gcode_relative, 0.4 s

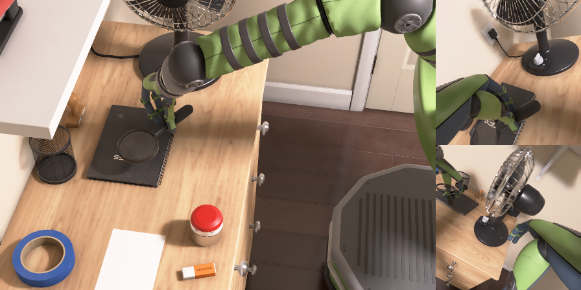R 520 21 209, 0 0 -100, 100 0 0, 118, tips 15 -28 141, 23 110 144, 6 110 144. L 728 349 77, -5 3 -100, -80 60 6, 15, tips 15 -26 147, 23 -57 144, 6 -56 144. Camera 468 1358 1168, 10 -66 -75, -99 -16 1

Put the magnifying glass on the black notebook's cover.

T2 G91 G1 X34.3 Y-9.0 Z-7.3 A-0.3 B0.3 C15.9 S0.8
